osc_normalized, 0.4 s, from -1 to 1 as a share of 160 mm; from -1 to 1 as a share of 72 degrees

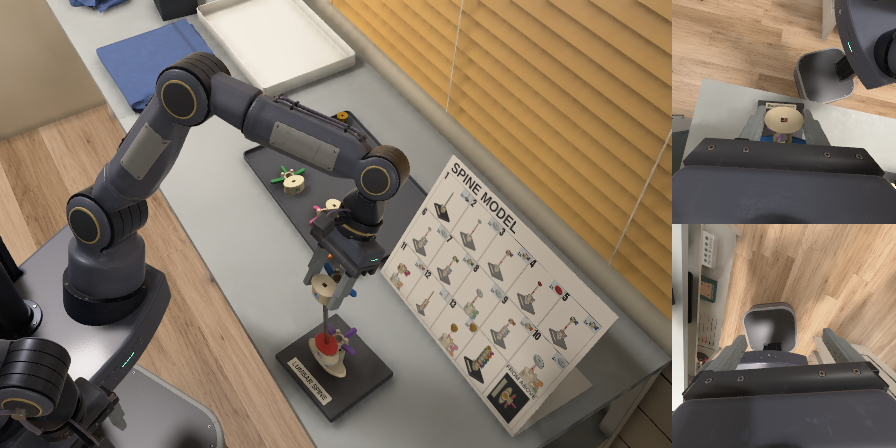R 370 -151 1042, 0 0 -100, 0 -100 0, 110. L 495 244 1050, -17 -47 -87, -94 34 0, 51. Base. Camera 866 -298 1981, -35 55 -76, 85 53 -1

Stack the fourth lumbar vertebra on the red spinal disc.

[0.000, 0.000, 0.000, 0.000, 0.000, 0.000, -1.00, -0.001, -0.001, -0.094, 0.000, 0.000, 0.000, 0.17, 0.000, 0.000, 0.000]
